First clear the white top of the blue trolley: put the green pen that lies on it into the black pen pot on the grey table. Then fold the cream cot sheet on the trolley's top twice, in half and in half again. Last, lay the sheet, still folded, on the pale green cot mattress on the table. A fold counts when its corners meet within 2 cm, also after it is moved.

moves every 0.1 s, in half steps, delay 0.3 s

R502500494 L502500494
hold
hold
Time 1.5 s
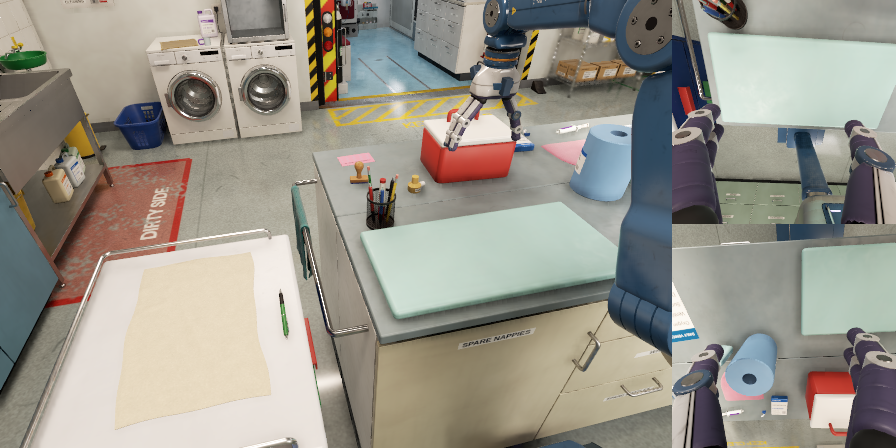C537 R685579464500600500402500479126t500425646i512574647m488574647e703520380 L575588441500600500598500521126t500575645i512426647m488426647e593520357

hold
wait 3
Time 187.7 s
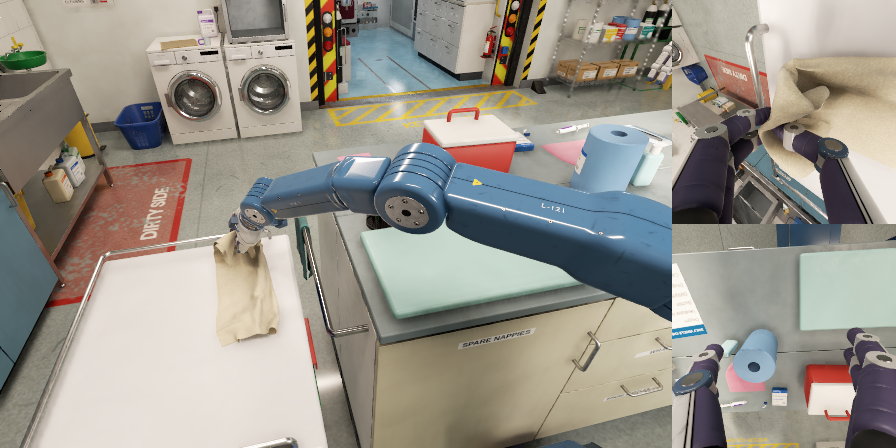C537 R685564464500600500402500479126t500425646i512574647m488574647e703504379 L437646433455576547509557418000t500496641i512483645m488484646e526569358

L510492484499498502500
hold
hold
hold
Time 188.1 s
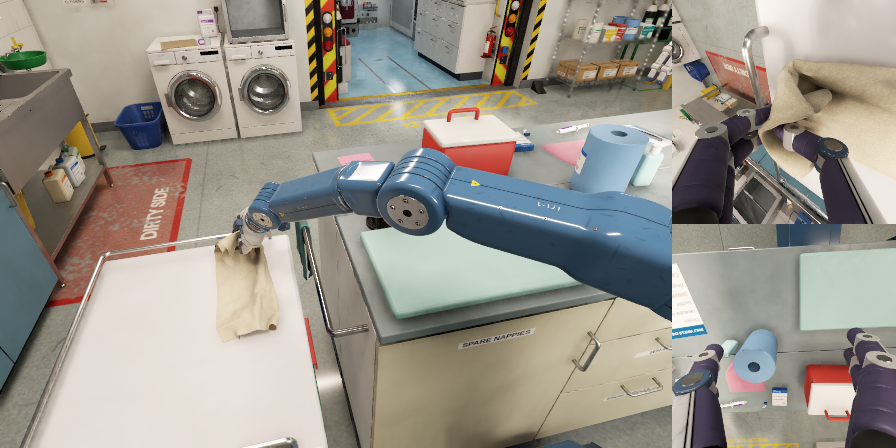C537 R685564464500600500402500479126t500425646i512574647m488574647e703504379 L437649435452574547507557418000t500496641i512483645m488484646e528573362

hold
L510490482
L510488482
hold
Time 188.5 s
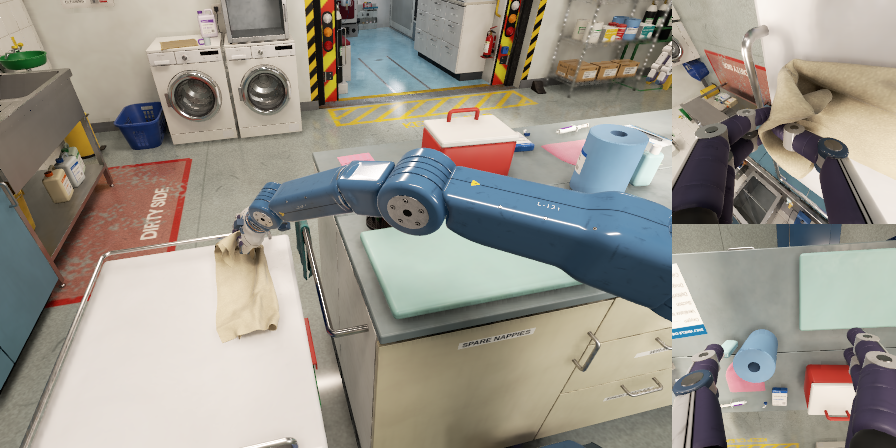C537 R685564464500600500402500479126t500425646i512574647m488574647e703504379 L437649435451574547507557418000t500496641i512483645m488484646e528573362

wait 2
Lt500488492i500513495m500515494
L510490482t500506500i500504499m500505498
L509488480t500525504i500493501m500493501
L507488479t500531504i500489502m500488501
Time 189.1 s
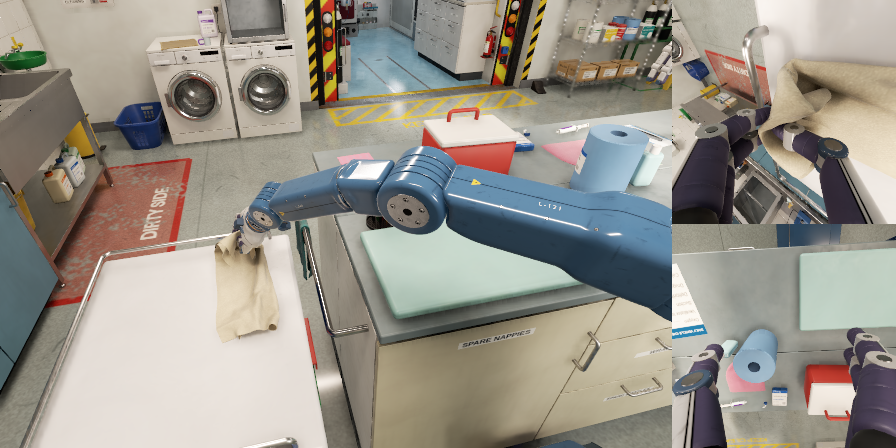C537 R685564464500600500402500479126t500425646i512574647m488574647e703504379 L437648435451574547507557418000t500496641i512483645m488484646e528572362

L509490480t500530504i500487502m500486502
L508490482t500516501i500493501m500492501
L507490479t500506500
L508484475
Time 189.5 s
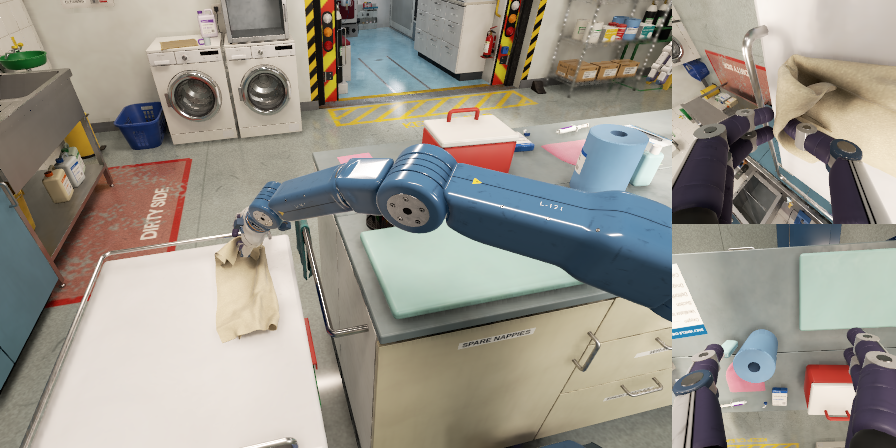C537 R685564464500600500402500479126t500425646i512574647m488574647e703504379 L437648434452574547507557418017t500514645i512479646m488480646e528571361

L514460465
L524438455496502499500
L531432441480514495500
L531444428461526495500
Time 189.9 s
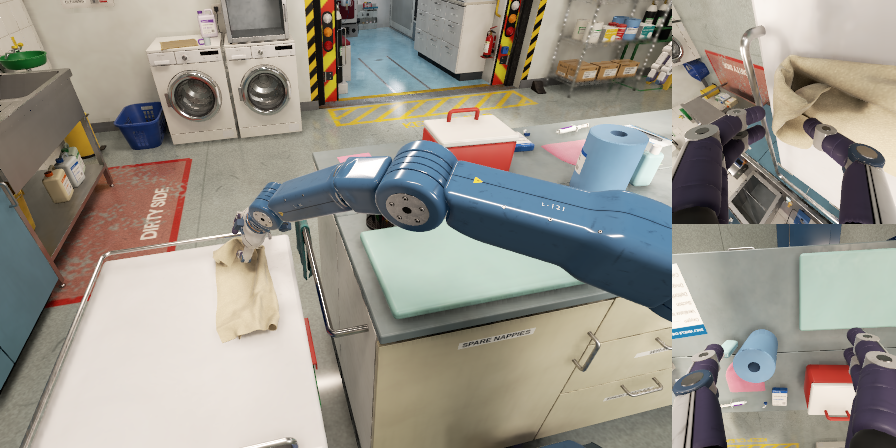C537 R685564464500600500402500479126t500425646i512574647m488574647e703504379 L438646433452574547507557418040t500529646i512472647m488472647e526566356

L526466422452538492500
L525484420449548489500
L528494423451556488500
L530496424455560489500
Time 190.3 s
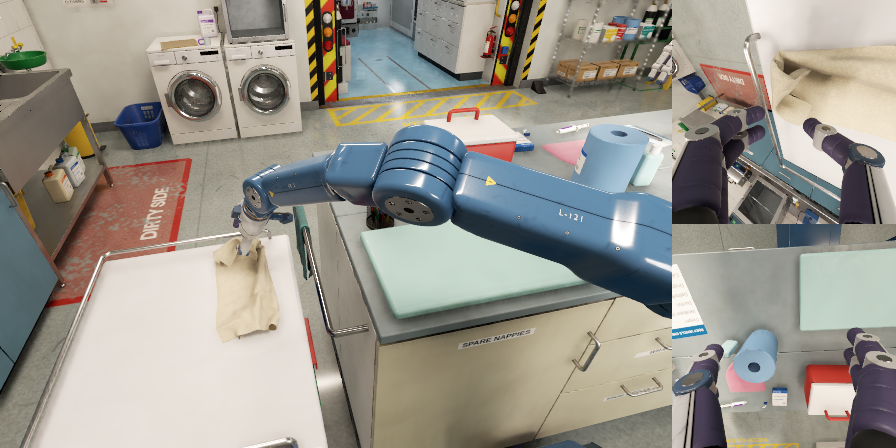C537 R685564464500600500402500479126t500425646i512574647m488574647e703504379 L442635422460583539497542409040t500529646i512472647m488472647e524558345

L531494422458562494500
L532494418457564496500
L530496417458564498500
L530496417462566500500
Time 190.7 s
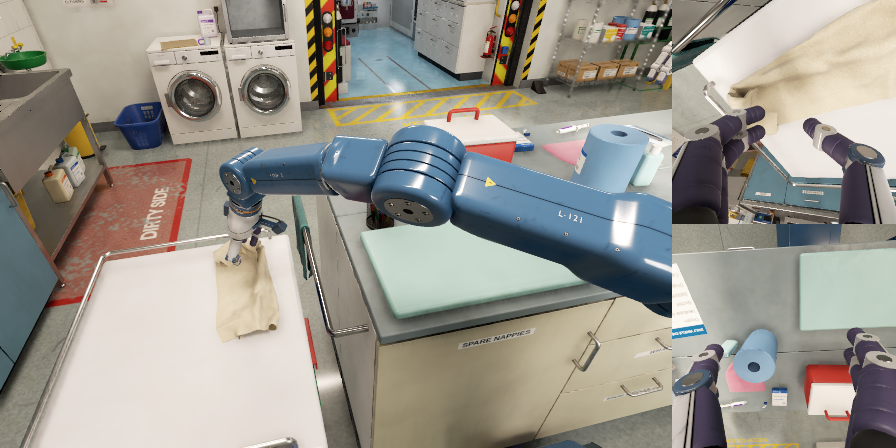C537 R685564464500600500402500479126t500425646i512574647m488574647e703504379 L446635410478595524465515407040t500529646i512472647m488472647e524559346

L531498415467566497500
L531498414473564497500
L529496421482556498500
L522494436488542498500
